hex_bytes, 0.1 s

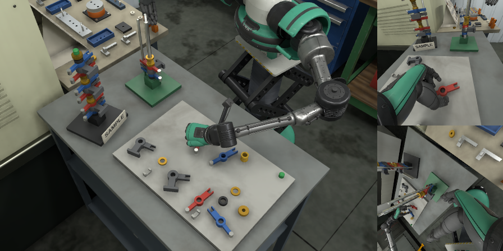R -140 832 1262, 51 17 -84, -42 90 -8, 96, tips 15 -12 123, 21 106 124, 4 106 125, -13 107 122, -28 104 102. L 32 1014 788, 14 88 45, 96 -1 -27, 29, tips 15 -16 124, 15 -77 125, 6 -43 74, -10 -40 66, -21 -39 59. Base. Camera 1079, -1 77 63, 100 1 0

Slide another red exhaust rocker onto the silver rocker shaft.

8008008008008008000008008008008008008008008008008008008008008008007D67F3854800800800B20800800800800800800800800800800800800800800800800800800
